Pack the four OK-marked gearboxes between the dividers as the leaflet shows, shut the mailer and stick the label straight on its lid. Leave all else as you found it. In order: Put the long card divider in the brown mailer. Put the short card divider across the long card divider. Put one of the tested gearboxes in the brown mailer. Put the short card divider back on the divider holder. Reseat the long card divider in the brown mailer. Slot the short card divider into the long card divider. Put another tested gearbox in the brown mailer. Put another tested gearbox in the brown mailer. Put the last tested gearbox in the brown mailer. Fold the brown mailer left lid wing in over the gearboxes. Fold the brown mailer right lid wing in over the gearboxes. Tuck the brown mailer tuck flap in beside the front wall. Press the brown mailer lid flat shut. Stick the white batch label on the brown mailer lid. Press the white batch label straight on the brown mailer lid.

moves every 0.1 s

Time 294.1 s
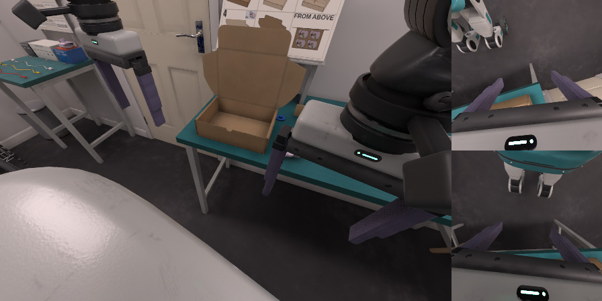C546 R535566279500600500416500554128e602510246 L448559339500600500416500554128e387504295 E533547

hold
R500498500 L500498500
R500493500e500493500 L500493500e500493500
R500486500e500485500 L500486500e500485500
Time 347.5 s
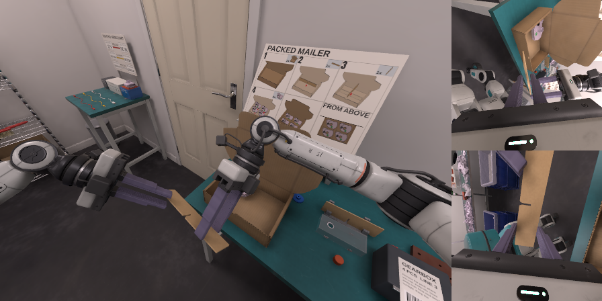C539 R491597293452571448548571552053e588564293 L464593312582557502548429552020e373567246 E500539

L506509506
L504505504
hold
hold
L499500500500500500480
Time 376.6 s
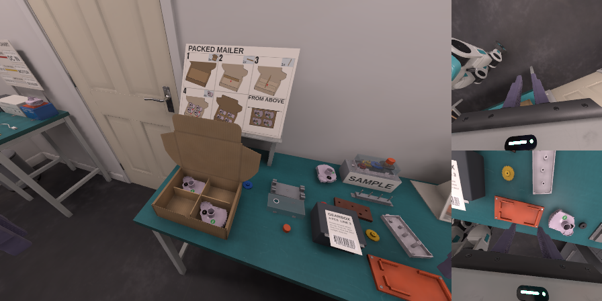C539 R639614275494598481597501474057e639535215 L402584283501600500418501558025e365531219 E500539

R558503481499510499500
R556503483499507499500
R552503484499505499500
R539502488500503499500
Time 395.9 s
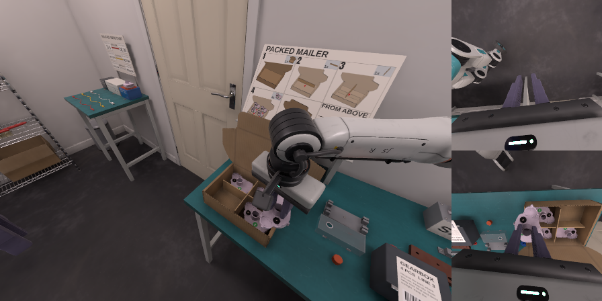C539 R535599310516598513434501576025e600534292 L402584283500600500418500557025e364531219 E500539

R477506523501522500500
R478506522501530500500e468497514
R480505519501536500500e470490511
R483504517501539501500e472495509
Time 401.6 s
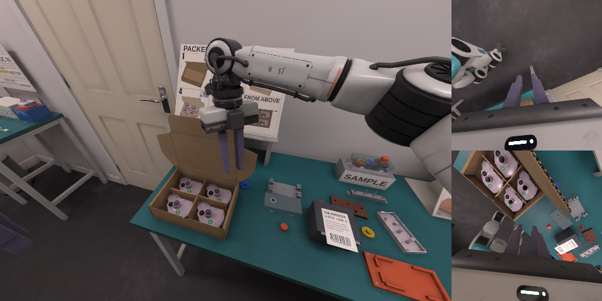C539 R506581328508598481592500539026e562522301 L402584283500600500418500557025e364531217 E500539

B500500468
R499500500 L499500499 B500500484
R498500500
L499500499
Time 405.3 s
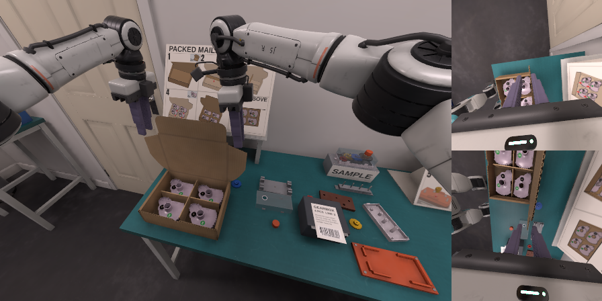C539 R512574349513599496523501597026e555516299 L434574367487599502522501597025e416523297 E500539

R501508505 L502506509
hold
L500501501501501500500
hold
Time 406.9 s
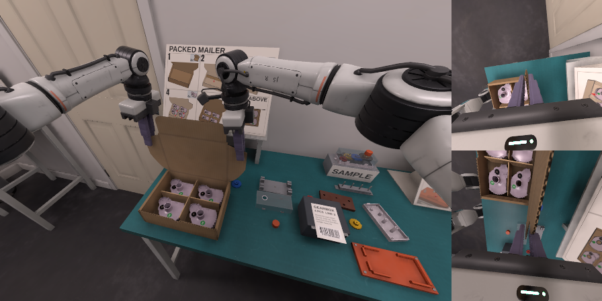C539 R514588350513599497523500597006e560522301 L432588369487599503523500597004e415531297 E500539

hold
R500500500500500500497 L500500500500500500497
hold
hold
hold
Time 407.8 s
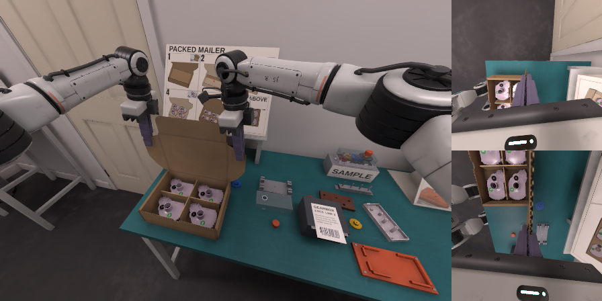C539 R513588347512599494543500590002e560522301 L432588367486599501502500600002e414531297 E500539

R493501489499532500500 L501501487500468500500e497497499
R491501488499536500500 L503501486500465500500
R489501489499537500500 L505501486499463500500
R488502491499537500500 L507501486499463500500
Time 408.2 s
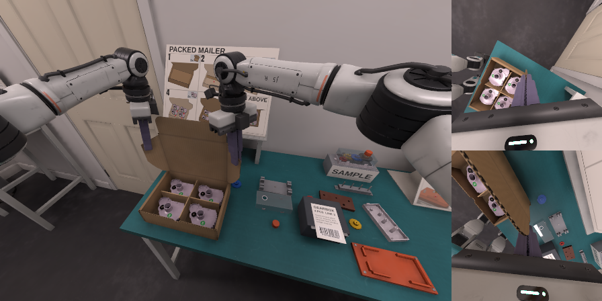C539 R509588343508599489583500556002e561522301 L433588361488599494452499587002e412531297 E500539

R487502492499537500500 L509501487499463500500
R486502494499537500500 L510502488499463500500
R486502495500536500500 L511502490500464500500
R486502496500534500500 L511502490501466499500e493501498
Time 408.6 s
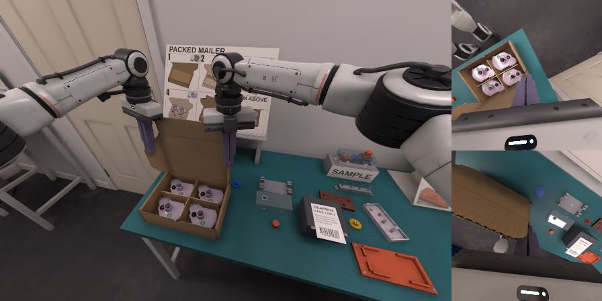C539 R503588341501599488600499505002e560522301 L438588356493599490413499549002e411533296 E500539

R487503496502529500500 L510503491502470498500e489501496
R489503495503525500500 L508503491503475498500
R491504493505518500500 L505504491505482497500
R493506490508510499500 L501506489508490497500
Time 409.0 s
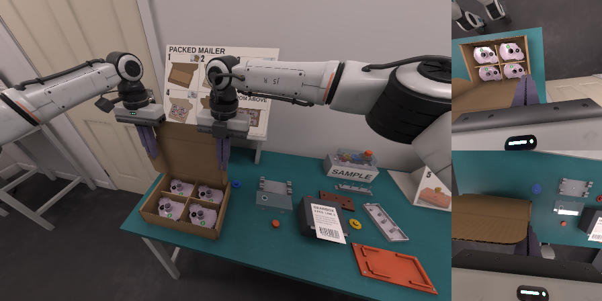C539 R499590338499600496596500473002e562520300 L440590352499600496402500519002e403534293 E500539

R494508486511505498500e509486496 L498508486511495496500
R495510484513502497500 L497510485513498496500
R496512483515500496500 L496512484515500496500
R496514482516500496500 L495514483516500496500
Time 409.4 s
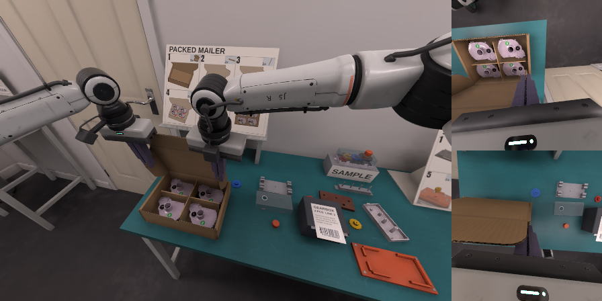C539 R497594331504598520596502471002e565513298 L439594345505598520401502516002e387538280 E500539

R495515483516500496500 L495515482516500496500
R495515483515500496500 L495516483515500496500
R496515485515500497500 L497516486514500496500
R497514487513500497500 L497515487512500497500
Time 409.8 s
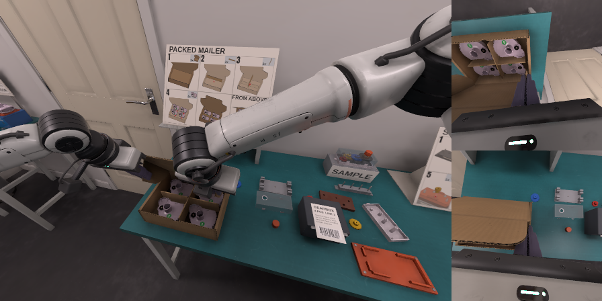C539 R495600324509590543596504472002e559508296 L438600338511589543402504517002e374543262 E500539

R498512491510501498500 L498512490509500498500
R498509494507500498500 L498509493506500498500
R499505496504500499500 L499506496503500499500
L500503498
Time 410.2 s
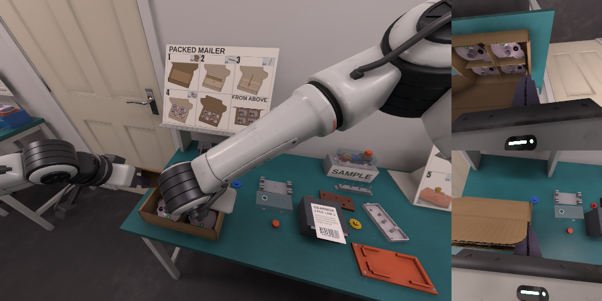C539 R495604322512585552596504472002e551508295 L437603336513584552402504518002e370545253 E500539

hold
hold
R500501500 L500501499499500500515
hold
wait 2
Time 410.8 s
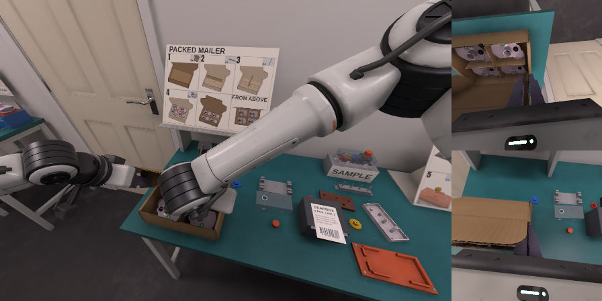C539 R495604322512585552596504472002e551508295 L437604336513584552402504518017e370545253 E500539

hold
hold
L500497499
L499488495
L497481490
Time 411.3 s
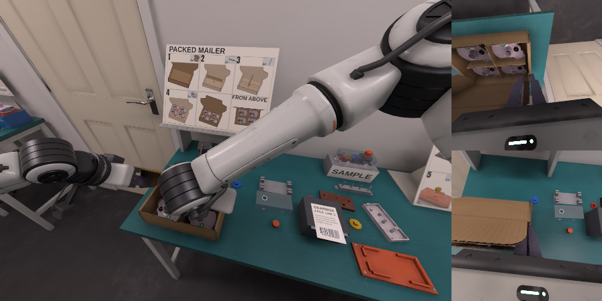C539 R495603322512585552596504472002e551508295 L437602335513585552402504518018e369544253 E500539

L496479489499501500500
L493483492497501500500
L487490498494500501500
L481494503490500502500
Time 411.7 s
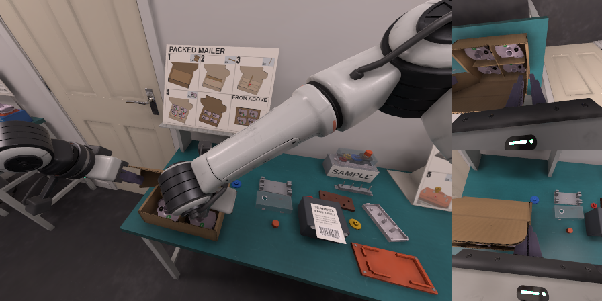C539 R495603322512585552596504472002e551508295 L433595331513587548402505518017e368541250 E500539

L475493507485500502500e505493515
L474486510482500500509e508491521
Re500499500 L486473514484499494500e510491524
L500461516488496489521e513491526
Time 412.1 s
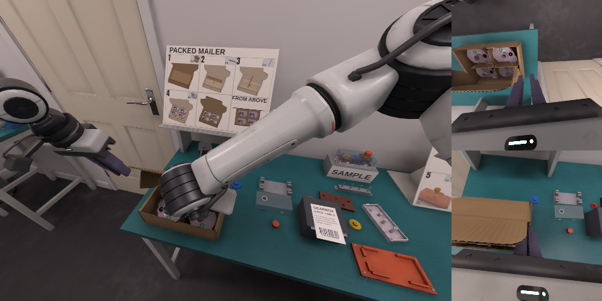C539 R495604322512585552596504472002e551508295 L424588336516595526402512516023e371539258 E500539

L512453518490495486500e515488527
L524454515492495485515
L539467506495496490500
L551482496497498495514
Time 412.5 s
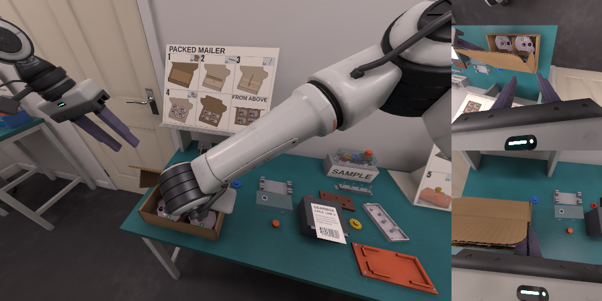C539 R495603322512585552596504472002e551508295 L435569341533593516406532507053e378533269 E500539

L557493489499499498500
L558498487500499499513
L556501486e516495518
L550502486500500500506e517493517
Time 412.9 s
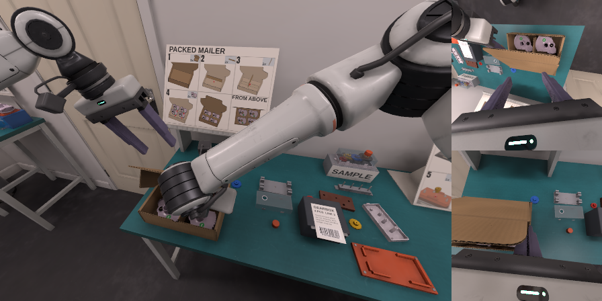C539 R495604322512585552596504472002e551508295 L459568336534593515406534505080e385532278 E500539

L538506484
L525510482
L511512482
L502512485
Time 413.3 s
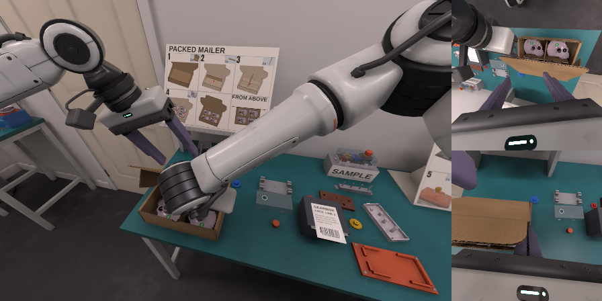C539 R495603322512585552596504472002e551507295 L471571328534593516406533506086e388531280 E500539

L498507492
L499502498
hold
hold
R500501500499500501515
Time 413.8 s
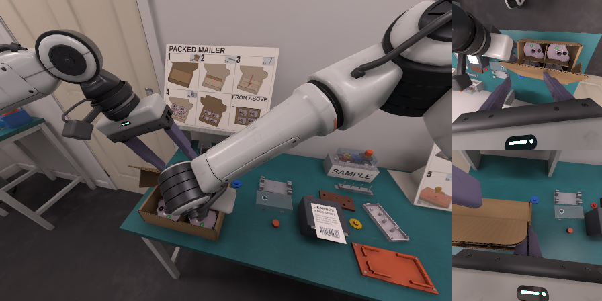C539 R495603322512585552596504472002e551507295 L471573326534593515406534506086e386532279 E500539

hold
hold
hold
hold
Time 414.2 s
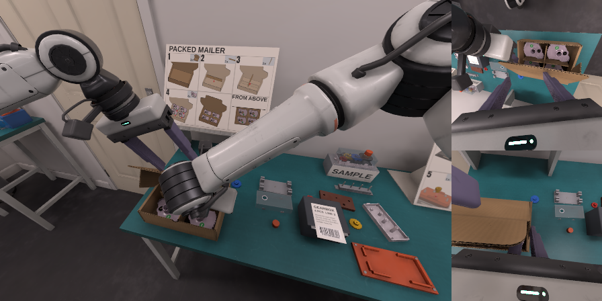C539 R495604322511585552596504472017e551508295 L471573326534593515406534506086e386532279 E500539

R499499501500500500500
R499497499
R498489494
R498482490
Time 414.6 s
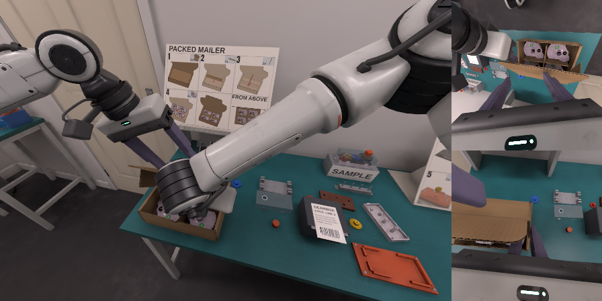C539 R494600320511585552596504472017e551506295 L471573326534593515406534506086e386532279 E500539

R498480489
R501483490498501500500
R506488491495501501500
R514493493492500503500e526495500
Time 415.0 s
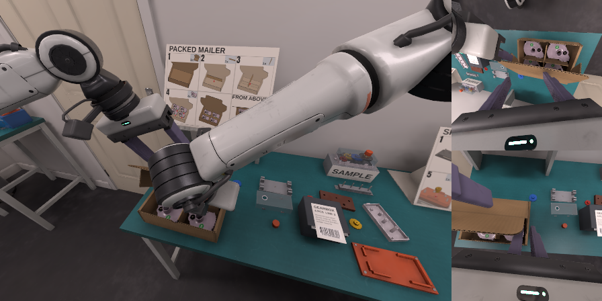C539 R496594316510588547596504471017e555503293 L471573326534593515406534506086e386532279 E500539

R523497494488499504500e541499501
R528499498485498506512e554506501
R527501511486496509500
R522502526489494512529 L500502498499500500500
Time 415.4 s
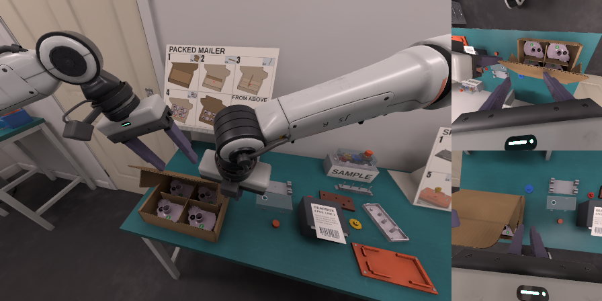C539 R507594319498596529596510475023e577505293 L471573326534593515406534506086e386533279 E500539

R514504538493493514500 L498507493497501500500
R506507544496493513525 L497515486495502500500
R495512544498494510500 L496523480493502500500
R484516541500496507509 L495528477492503500500
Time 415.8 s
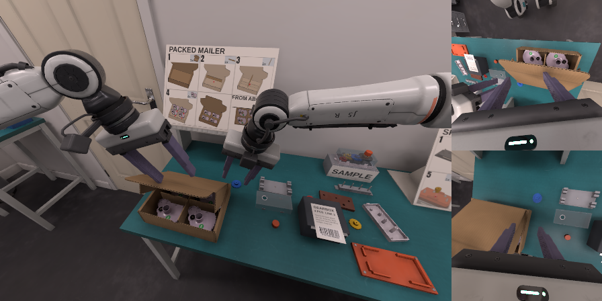C539 R508598337478595522595526482067e591518294 L469580319534594507406534506087e384535277 E500539

R475519536 L495531478492503500500
R470520532501499501509 L495532480492503500500
R468520530 L496532482492503500500
R469520530501500500509 L497530486492502500500
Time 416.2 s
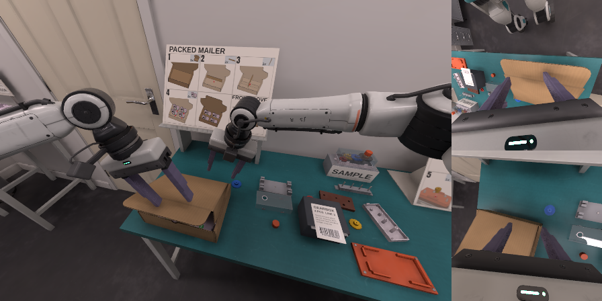C539 R496607351476595521595527484085e578527300 L468594311534594494406534506087e382541275 E500539

R469520530 L498524489494502501500
R470519527501500500504 L499513494496501501500
R476514521 L500497501498501500500
R483509514 L502483507e503490505
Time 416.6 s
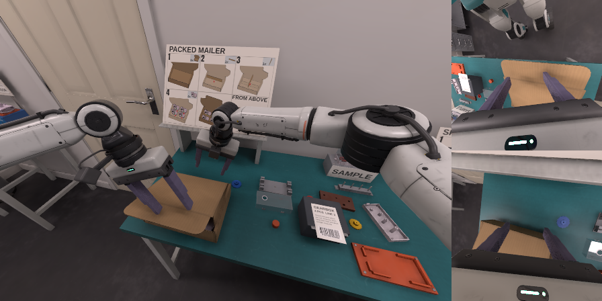C539 R485614362477595521595527484090e561535302 L467597310533594489406534506086e383543275 E500539

R491504506e486501500 L504473512
Re496497500 L504470515499500500500
L504471516498501500500
L504477514497501500500
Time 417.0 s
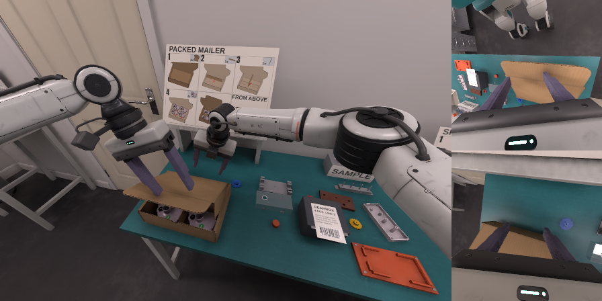C539 R484614363476595522595527484090e557536302 L469584316533593486406534506086e387537280 E500539

L503483509497501500500
L500490500497501500500
L498494492497501500500
L496496484497501501500
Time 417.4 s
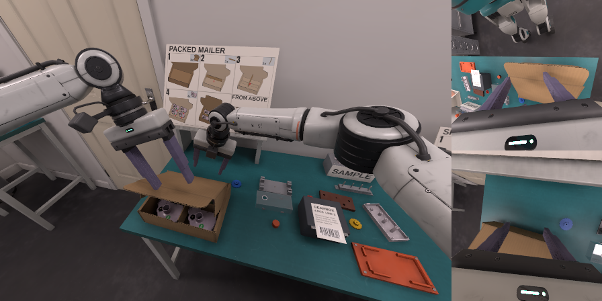C539 R483614363476595522595527484090e557536302 L469580315533593481406534506086e390535283 E500539

L493497473495502501500
L492497467494502500500
L493497470494502500500
L495498479495502500500
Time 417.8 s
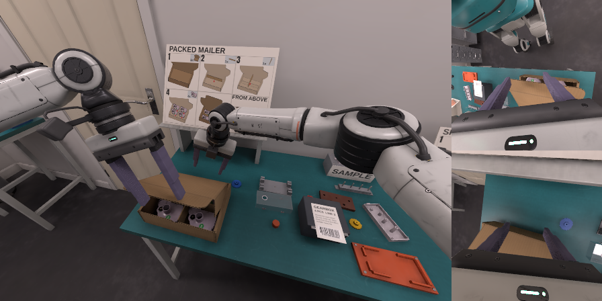C539 R483614363476595522595527484090e557536302 L466579303532591473406534506086e386536279 E500539

L498499490
hold
hold
R500508499 L500507503
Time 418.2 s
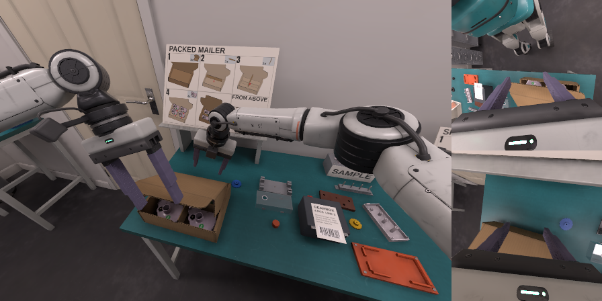C539 R483614363476595522595527484090e557536302 L466579301532591472406535506086e385536278 E500539

R500517497500501500500 L500513505500501501500
R499524495 L500512505
R499526494500501500500 L501508506500501500500
R500524494 L502504507
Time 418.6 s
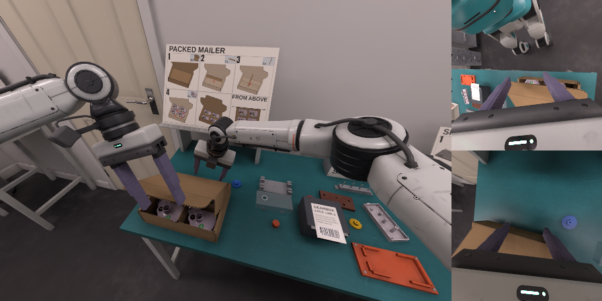C539 R483625360477595522595527482090e557540302 L466583304531591471406534508086e386538279 E500539

R500519495 L502503508
R500510497 L501505505
L500508502501500500500
L500513500
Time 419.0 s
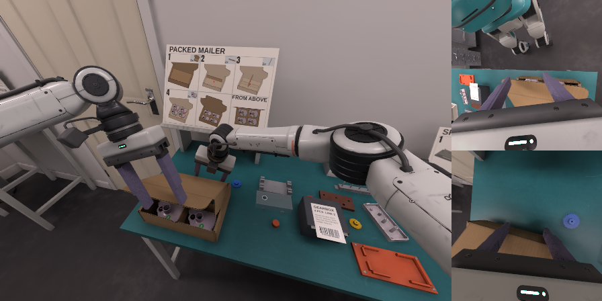C539 R483628360477594523594528482090e557542302 L466585305530591471406534507086e387539280 E500539

L500517499502499499500
L500519499504500499500
L500519501505501498500
L500518503505502498500
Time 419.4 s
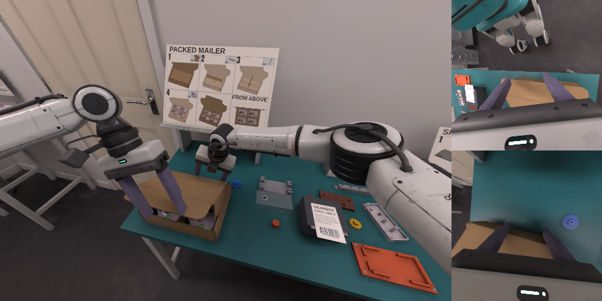C539 R484628361477594524594528481090e557542302 L465592302530592474406533508086e384541278 E500539

L501515505506502498500
L502510506505502498500
L503505506
hold
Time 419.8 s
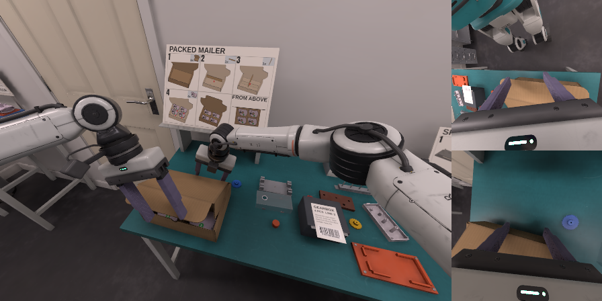C539 R484628361477594524594528481090e557542302 L465595302530592476406533509087e383543276 E500539

hold
L502508507505502498500
L502515509509503497500
L502521512511504497500
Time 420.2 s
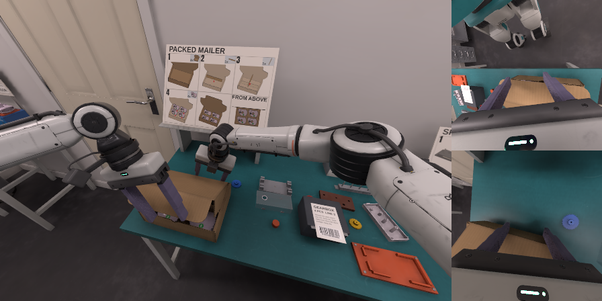C539 R484628361477594524594528481090e557542302 L465599303531593483407534513086e382544275 E500539

L503523513511504497500e495505493
L504522516510503497500
L504520517509503497500
L504516518507501498500
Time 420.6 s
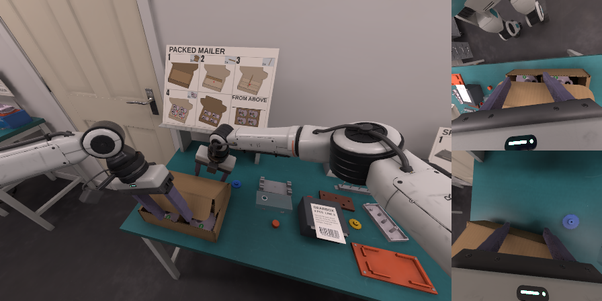C539 R484628360476594523594528481090e557543302 L467608309534594493409534521086e381547273 E500539

L504511517505499499500
L503505511
L501502505502499499500
L500500502
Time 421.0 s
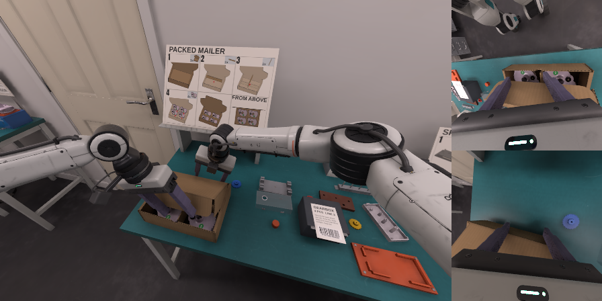C539 R484628360476594523594528481090e557542302 L468610313535594497408534521086e382548274 E500539

hold
hold
L499497500501496500500
L499495499502491500500
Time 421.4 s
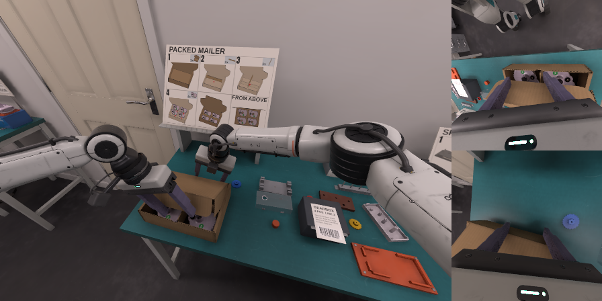C539 R484628360476594523594528481090e557543302 L467610313535594499408534518086e381548273 E500539

L499498497502487500500
L498503495501484500500
L497509494500487500500
L497513494500491500500
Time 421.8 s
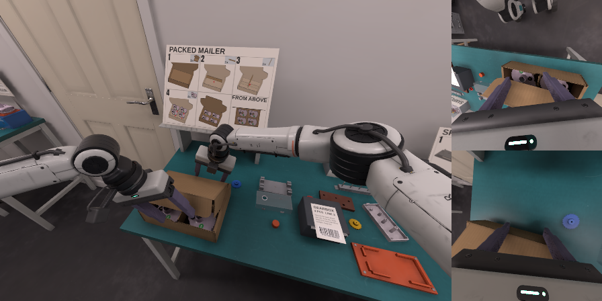C539 R484628360476594523594528481090e557543302 L467611310534594507406534501087e378548269 E500539

R499503497 L497517494499494500500
L497520495499495500500
L497521496
L497521496
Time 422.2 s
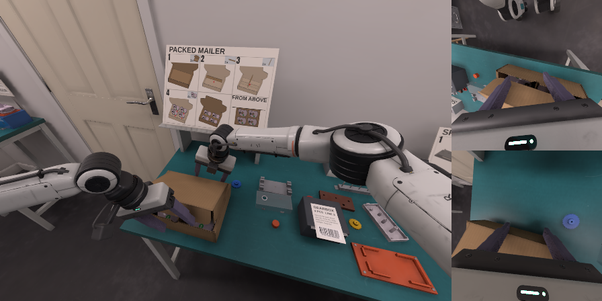C539 R483628360476594523594528482090e557543302 L466619308535593508406535496087e377551267 E500539

L497519496
L497516496
L497510498
hold
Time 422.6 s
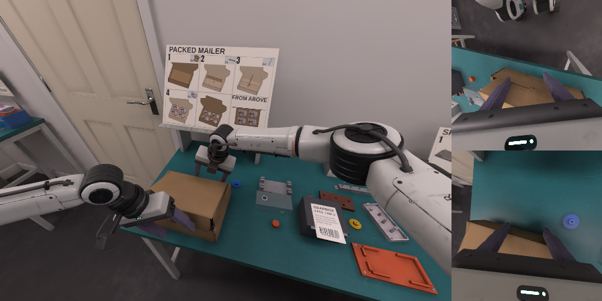C539 R483628360476594523594528482090e557543302 L466625306535593508406535496087e377553265 E500539

L498502501
hold
R499501497 L498501500
R501492498 L497500496
R503480500500499499497 L496498491
R506464503 L496493491
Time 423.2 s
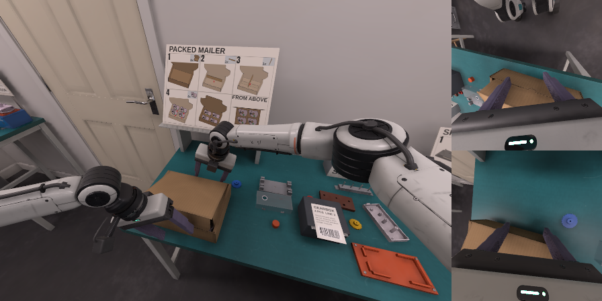C539 R484625360477595523594527482090e558540302 L465624304534594509406535496086e376553264 E500540

R511457503500500500491 L498486494e497490498
R519463499 L499475499500501501500
R527474494499500500474 L500465503501503503474
R540483486 L499461512503508510500
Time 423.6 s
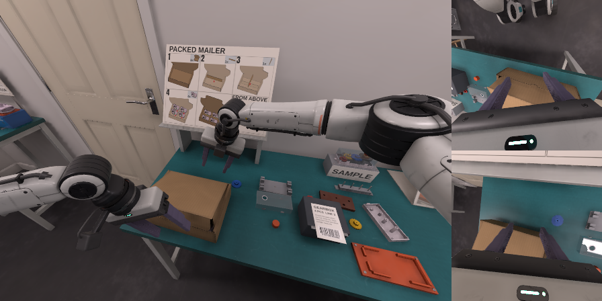C539 R492609359477595523594527482060e568531302 L464614304532594509406533498086e375548264 E500539

R551489480500500500472 L497462521505514516460
R558492478 L497467524505516518466
R560492477 L497475523505514517480
R558491477e553491474 L499488523504510513500
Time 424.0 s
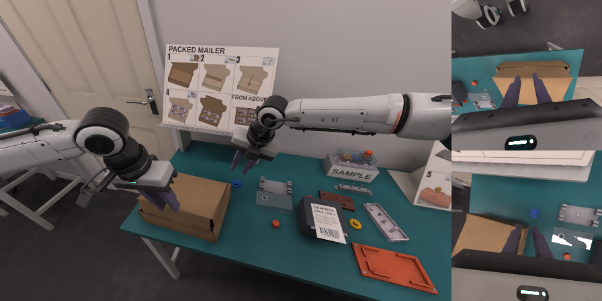C539 R516604350477594524594528482032e593525294 L463599313511599511402508520032e386541279 E500539

R554492478e546491472 L501502523503507509500
R541495483e535496476 L503515520
R527497489 L503524515501501501500
R513499495 L501531507
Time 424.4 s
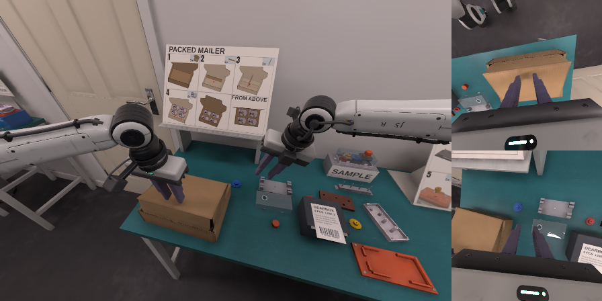C539 R534601343476594524594528482032e610523284 L464604322504599513403500526032e392542285 E500539

L500534500
L499531497e500511498
R500501500 L499527497e499507498
L499520498e499507498
